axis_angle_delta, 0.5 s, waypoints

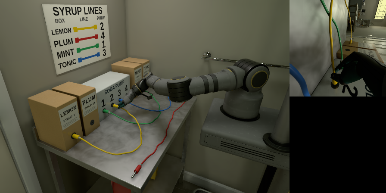R 627 33 53, 72 -1 -70, 1 100 0, 0, tips 13 33 104, 13 48 104, 5 38 53. Base. Camera 105 769 539, 41 -81 -43, -89 -45 0

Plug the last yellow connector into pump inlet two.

position: 2.0 0.0 0.1; rotation: 0.20 -0.87 -0.46 0.3; thumb: 0.2 1.3 -0.5; index: 0.2 -1.3 -0.5; middle: 0.0 0.0 0.0
